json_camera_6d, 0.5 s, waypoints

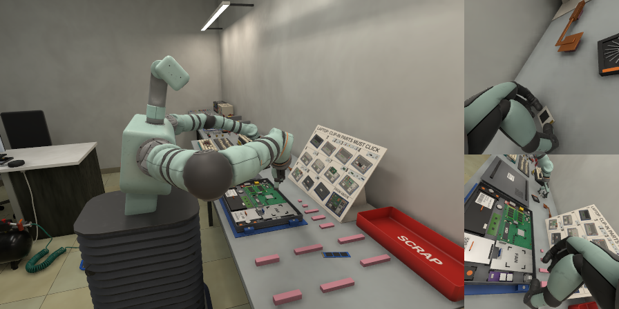R 152 107 830, 3 95 32, 35 -31 88, 19, tips 14 17 90, 14 62 91, 5 36 63. L 215 32 1557, 3 94 33, -99 -2 14, 15, tips 14 -19 91, 14 -57 92, 6 -37 58. Base. Camera 534, -3 -95 -32
{"right": {"position": [0.152, 0.107, 0.830], "rotation": [-0.935, -0.087, 0.344, 0.354, -0.312, 0.882], "gripper": 0.019, "thumb": [0.014, 0.017, 0.090], "index": [0.014, 0.062, 0.091], "middle": [0.005, 0.036, 0.063]}, "left": {"position": [0.215, 0.032, 1.557], "rotation": [-0.136, 0.327, -0.935, -0.990, -0.017, 0.138], "gripper": 0.015, "thumb": [0.014, -0.019, 0.091], "index": [0.014, -0.057, 0.092], "middle": [0.006, -0.037, 0.058]}, "base": [0.000, 0.000, 0.000]}

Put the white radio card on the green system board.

{"right": {"position": [0.153, 0.107, 0.830], "rotation": [-0.935, -0.088, 0.344, 0.354, -0.312, 0.882], "gripper": 0.019, "thumb": [0.014, 0.017, 0.090], "index": [0.014, 0.061, 0.092], "middle": [0.005, 0.036, 0.062]}, "left": {"position": [0.214, 0.015, 1.542], "rotation": [-0.158, 0.329, -0.931, -0.987, -0.018, 0.161], "gripper": 0.000, "thumb": [0.014, -0.023, 0.090], "index": [0.015, -0.051, 0.090], "middle": [0.006, -0.037, 0.056]}, "base": [0.000, 0.000, 0.000]}
